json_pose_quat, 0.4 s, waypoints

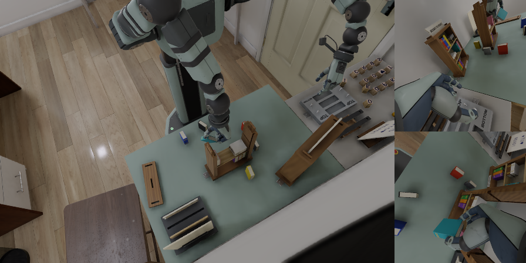R 431 -115 153, -14 -58 -80, 44 69 -57, 24, tips 13 13 105, 13 62 105, 5 38 53, -9 37 46. L 442 366 143, -18 -24 -95, -81 58 0, 38, tips 13 -5 104, 13 -73 105, 5 -36 62, -8 -34 56. Base. Camera 744 -269 891, -44 14 -89, 47 88 -9
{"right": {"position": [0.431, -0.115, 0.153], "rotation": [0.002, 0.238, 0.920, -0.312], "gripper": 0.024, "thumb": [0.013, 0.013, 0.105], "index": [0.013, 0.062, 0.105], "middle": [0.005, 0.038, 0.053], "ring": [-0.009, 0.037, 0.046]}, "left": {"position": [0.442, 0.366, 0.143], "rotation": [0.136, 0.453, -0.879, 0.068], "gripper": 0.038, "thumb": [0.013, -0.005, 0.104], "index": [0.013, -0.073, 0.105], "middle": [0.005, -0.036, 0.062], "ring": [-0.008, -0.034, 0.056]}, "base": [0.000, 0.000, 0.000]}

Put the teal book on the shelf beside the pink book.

{"right": {"position": [0.459, -0.109, 0.163], "rotation": [0.083, 0.498, 0.827, -0.246], "gripper": 0.009, "thumb": [0.014, 0.027, 0.103], "index": [0.014, 0.049, 0.103], "middle": [0.005, 0.038, 0.052], "ring": [-0.009, 0.036, 0.047]}, "left": {"position": [0.441, 0.366, 0.143], "rotation": [0.132, 0.457, -0.877, 0.068], "thumb": [0.013, -0.004, 0.104], "index": [0.013, -0.074, 0.105], "middle": [0.005, -0.037, 0.062]}, "base": [0.000, -0.001, 0.000]}
